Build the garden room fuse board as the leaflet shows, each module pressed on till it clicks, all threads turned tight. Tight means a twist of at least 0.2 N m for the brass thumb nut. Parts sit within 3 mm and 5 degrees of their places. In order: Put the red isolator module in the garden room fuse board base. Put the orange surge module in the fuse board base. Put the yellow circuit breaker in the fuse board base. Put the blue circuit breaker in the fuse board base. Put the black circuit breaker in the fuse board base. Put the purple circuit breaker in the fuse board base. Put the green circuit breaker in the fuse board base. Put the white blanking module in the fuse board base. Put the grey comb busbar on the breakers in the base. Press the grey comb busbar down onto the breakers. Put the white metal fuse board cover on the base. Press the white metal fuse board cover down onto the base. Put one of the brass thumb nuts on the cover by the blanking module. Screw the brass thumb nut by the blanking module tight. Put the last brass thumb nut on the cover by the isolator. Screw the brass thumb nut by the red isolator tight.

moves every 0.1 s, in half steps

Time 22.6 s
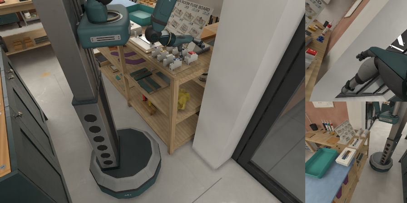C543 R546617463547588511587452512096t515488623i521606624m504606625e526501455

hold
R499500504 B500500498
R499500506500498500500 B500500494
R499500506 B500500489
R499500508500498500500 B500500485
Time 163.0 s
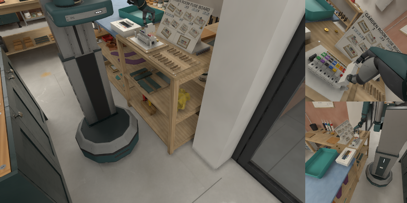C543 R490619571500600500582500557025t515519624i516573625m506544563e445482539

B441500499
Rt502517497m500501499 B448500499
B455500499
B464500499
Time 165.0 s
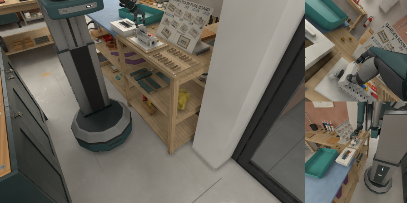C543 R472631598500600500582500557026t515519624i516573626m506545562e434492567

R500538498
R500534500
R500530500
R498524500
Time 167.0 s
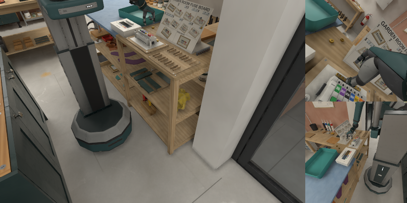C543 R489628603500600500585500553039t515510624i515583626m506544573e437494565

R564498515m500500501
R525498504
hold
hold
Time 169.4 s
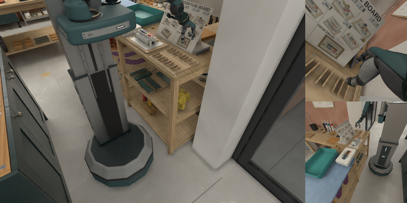C543 R552627525500600500586500551038t515510624i515583626m506544574e492497486

B515500500
hold
hold
hold
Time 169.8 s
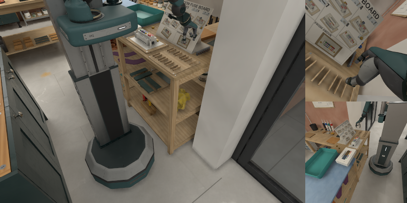C543 R553627523500600500586500552038t515510624i515583626m506544574e495497483

hold
hold
hold
hold
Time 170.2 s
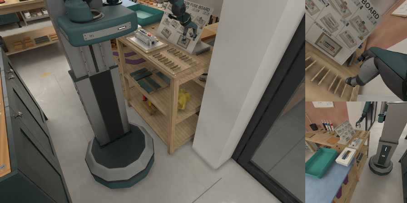C543 R553627523500600500586500551038t515510624i515583626m506544574e495497483

Rt502501500i500502500
Rt523512500i501511499m499500512
Rt547536490i504534492m498520541
Rt553559473i507548481m497570549
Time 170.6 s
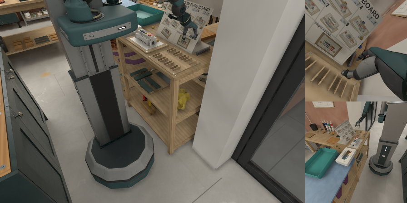C543 R553627523500600500586500551033t548529622i517604623m505549601e495497483

Rt531572457i509545476m499603520
Rt498564456i508526482m500587492
Rt485540472m501545480
Rt490515489i501501499m501511491
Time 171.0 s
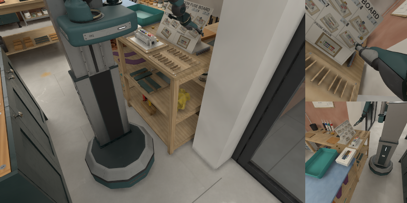C543 R553627523500600500586500551029t562600576i526639602m504647608e495497483

Rt496499502i496486512m500486509
Rt494482511i491455525m499442517
Rt483468513i492424523m500406491
Rt471456505i496422510m502415459
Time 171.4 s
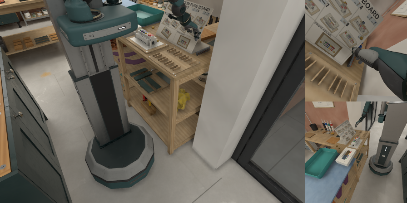C543 R553627523500600500586500551000t549580588i517585628m502571618e495497483

Rt470460495i500449500m504452454
Ri501478496
Rt488486496i501491497m500497492
Rt495497497i500496499m500499494
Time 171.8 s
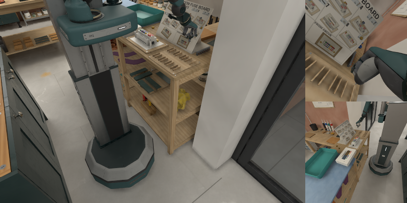C543 R553627523500600500586500551000t525545584i517549625m506543579e495497483

R502508502503500495500t498499498i500499500
R509528504509500484500t499500498
R514546508515500473500
R514554510519500468500t498500498
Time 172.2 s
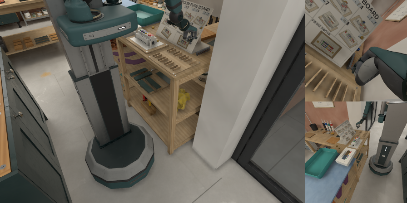C543 R556634524512599507585486551000t523544581i517548625m506543574e497503485

R516556511521500468500
R519564513521500468500
R521572514517500472500
R523570516511500482500
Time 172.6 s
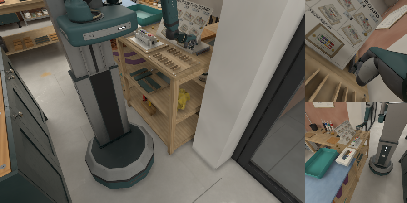C543 R561647528531593519580463548000t521544580i517548625m506543574e502521488

R523558516
R526540518
R525526516
R524512510
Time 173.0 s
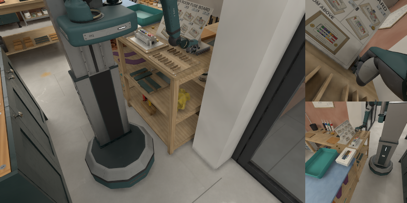C543 R566655531533592520579461548000t521544580i517548625m506543574e503533489

R522506498500502500500
R520500486500504500500
R520500478500504500500
R524500473500506500500
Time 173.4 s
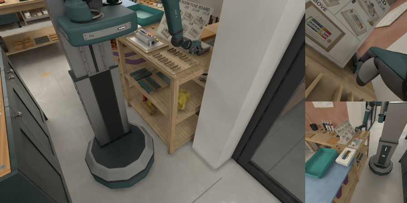C543 R570655528534592519580461546000t521544580i517548625m506543574e504535487

R529500470500508500500
R533498470500508500500
R536498473500506498500
R538500475500506498500
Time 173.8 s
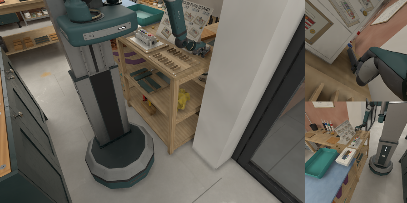C543 R576655523535592518582461542000t521544580i517548625m506543574e506536483

R539500479500506500500
R542498482500506500500
R542498486500506500500
R543498490
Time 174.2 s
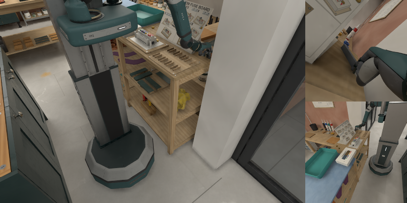C543 R586655520535592516584461538000t521544580i517548625m506543574e508539480

R535498492500504500500
R511498494
R493488497500500500500
R490464500
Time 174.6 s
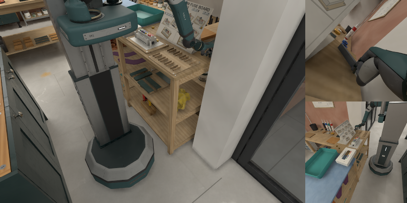C543 R588653519535592516584461537000t521544580i517548625m506543574e508539479

R499446504497498505500
R505444515493498518500
R509454527487498529500
R510462533484496533500
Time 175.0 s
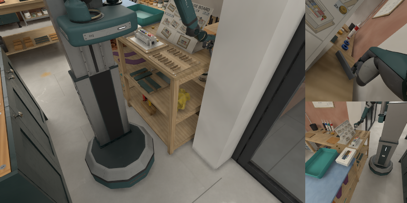C543 R589643522522597510588475541000t521544580i517548625m506543574e507528480

R510468533484496533500
R510468533484496533500
R509474527485496529500
R505484515491498518500
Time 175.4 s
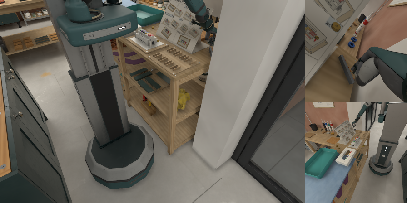C543 R590638528501600500589499545000t521544580i517548625m506543574e506527482

hold
hold
hold
Rt500500501i500501500
Rt499501511i498513503
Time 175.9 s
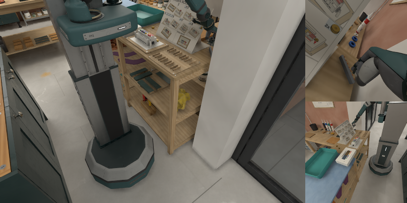C543 R590638528500600500590500544000t521544580i517548625m506543574e506527482

Rt497487534i497533504
Rt495461543i498548501
Rt495448532i499544496
Rt497456513i501529495
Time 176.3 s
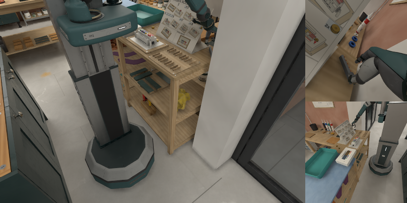C543 R590638528500600500590500544039t516514624i515593627m506543574e506527482

Rt499474499
Rt500489498
Ri500501500
R500500500504504499500t500512501i500491502
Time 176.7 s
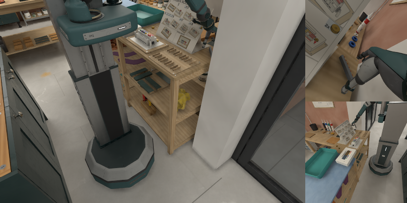C543 R590638528500600500590500544072t515488623i516606624m506543574e506527482

R504504501511514502500t500513501i500488502
R506506501515522503500t500514501i500487501
R509508503519524505500t499510500
R509508503519526505500t499512500
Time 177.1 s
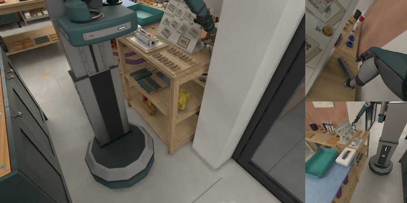C543 R591639529498600509595498533048t516504625i516590627m506543574e506529482

R509510503519526505500t500512500i500495499
R506510501519526505500t500511500i499490500
R507510503521524504500t500510500i499489500
R509508503521524502500t500509500i500489500
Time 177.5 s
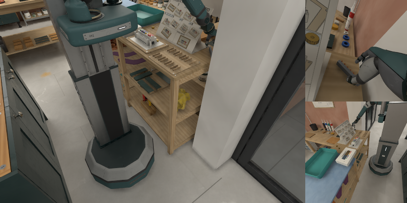C543 R592640530498598522599499517033t515515625i515583626m506543574e507531481

R509510503521524504500t500507500i500488500
R506508501517520505500t500501499i500496499
R502504502511512502500t500500499i500497500
Rt500502499i500495499m500501500
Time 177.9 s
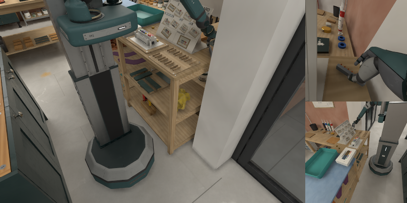C543 R594642531500594535600500501021t515522624i515573625m506543574e507534481

R498500500500500500500t501509499i501489499m500501498
Rt500499501i500499500m500501500
Rt500505499i500495499m500500499
R502506498t499497501i499503501m500500501
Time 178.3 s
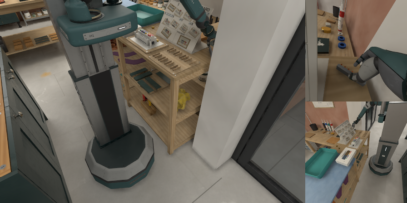C543 R594642531500594535600500501015t515526624i516567625m506544573e507534481

R504526497t500499500
R504542497m500500501
R502544500i500501500
R500530500
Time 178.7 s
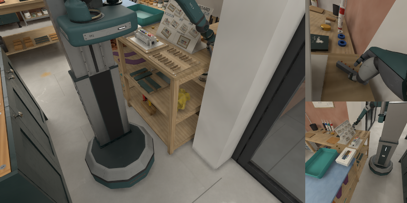C543 R594648531499594535600500501017t515524624i515569626m506544574e507541481

R498514500
R500504498
hold
Rt500504500i500494500
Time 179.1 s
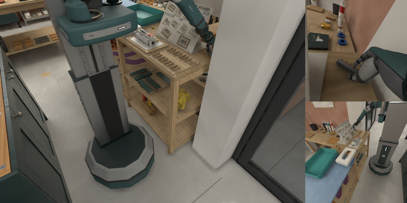C543 R594651531500594535600500501017t515524624i515569626m506544574e507543481

hold
Rt500504500i500494500
Rt500504500i501494500
Ri501494500
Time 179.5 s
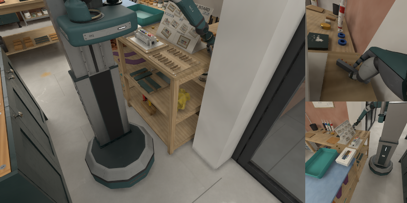C543 R594651531500594535600500500010t515529624i515563626m506544574e507543481

Rt500503500i501494500
Rt500503500i500494499
Rt500502500i500496499
Rt500508498i501491497m500500498
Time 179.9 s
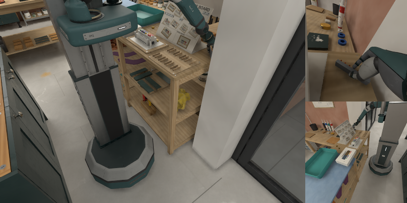C543 R595651531500594535600500500007t515530625i516559626m506544574e507543481

Rt501514496i502485494m500500497
Rt501515495i503484494
Rt501516495i503482493m500500497
Rm500500497
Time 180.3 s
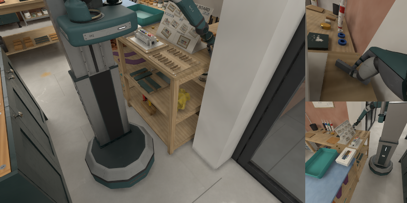C543 R594651531500594535600500500001t515533623i516555625m506544571e507543481

Ri502486495m500500497
Rm500500497
R500498502498496498500
R500498502490488500500m500500497
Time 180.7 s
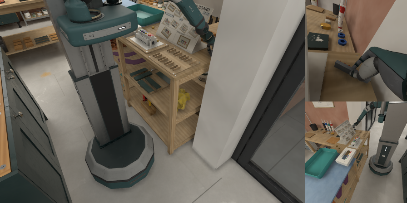C543 R595651531500594534600500501002t515533624i516555625m506544567e507543481

R501498504482480499500
R501498504479476498500
R499498504479474496500t502514496i502487495m500500497
R499498504481474495500
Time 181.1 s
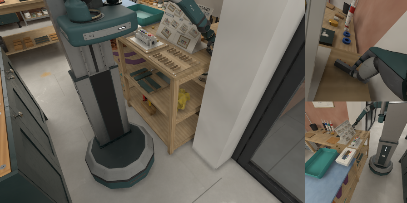C543 R595651531497597523599500515002t515533624i516554625m506544565e507545482

R499498504481474495500
R499500504481474495500
R501498504481474495500
R498498502482474493500
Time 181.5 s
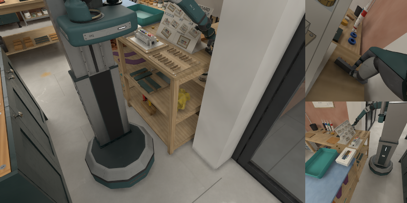C543 R595651531497600507594500535002t515533624i516555625m506544563e506547482

R498498502484478493500
R498500500491486496500
R500500500
R500500500500500500500
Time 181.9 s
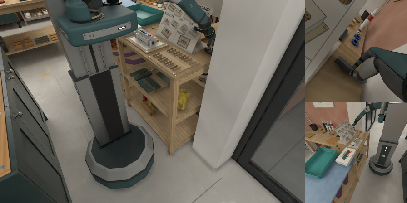C543 R594651531500600500589500545002t515533624i516555625m506544563e506547483

hold
R500492500
R500474498
R500450498
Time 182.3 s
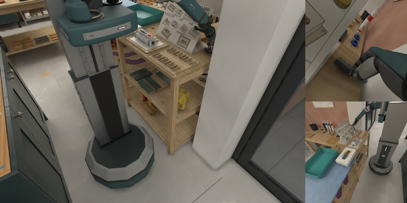C543 R594649532500600500589500545002t515533624i516555625m506544563e506545483

R500420498
R495402497
R485396486
R468416471500502502500t503514496m500501499
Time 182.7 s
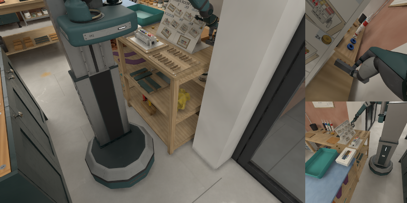C543 R593631531501600500589499545002t515533624i516555625m506544563e506526482

R446450449500504502500
R429482432498504502500
R421496425498504502500
R431498435500504502500
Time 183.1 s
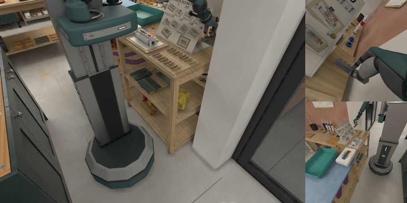C543 R580624518500600500591500542002t516533624i516555625m506545562e502506478

R459500463
hold
hold
hold
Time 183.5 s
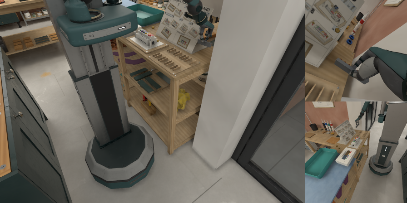C543 R575625514500600500591500541002t516533624i516555625m506545562e501502476

R500498498500500500500 B499500500
B492500500
B481500500
B469500500
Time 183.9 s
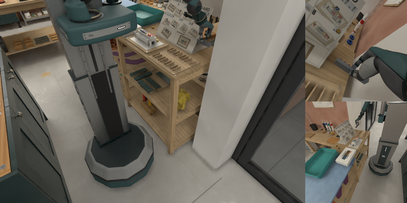C543 R574625516500600500591500541002t516533624i516555625m506545562e499502479

B459500500
B450500500
B443500500
B436500500
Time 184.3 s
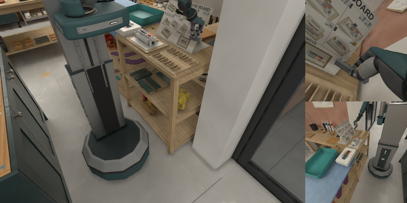C543 R562624532500600500591500541002t516533624i516555625m506545562e488502495

B432500500
B429500500
B429500500
B431500499
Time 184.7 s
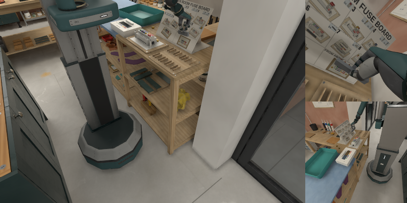C543 R546624556500600500591500541002t516533624i516555625m506545562e472502519

B435500499
B441500500
B448500500
B457500500
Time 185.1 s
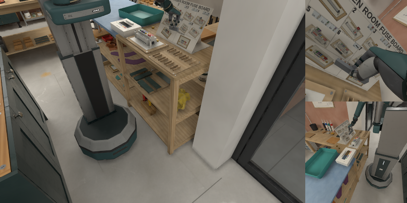C543 R532624577500600500591500541002t516533624i516555625m506545562e458502539

B467500500
B478500500
B489500500
hold
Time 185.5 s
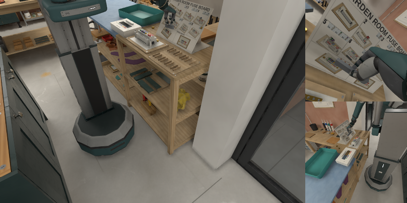C543 R526624585500600500591500541002t516533624i516555625m506545562e452502548

hold
hold
hold
R453500490502498498500
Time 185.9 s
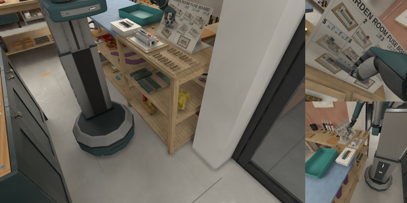C543 R526624585500600500591500541002t516533624i516555625m506545562e452502548

R411500480501496496500
R386498474501494496500
R384498476502494498500
R386502478502494498500
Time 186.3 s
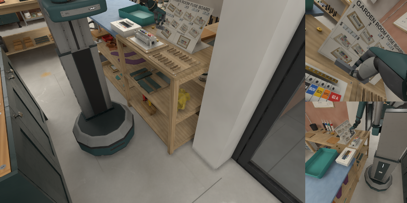C543 R506624580503600501590497544002t516533624i516555625m506545562e447493548

R386502478502494498500
R386502476502494498500
R384502476502492498500
R386506478501492496500
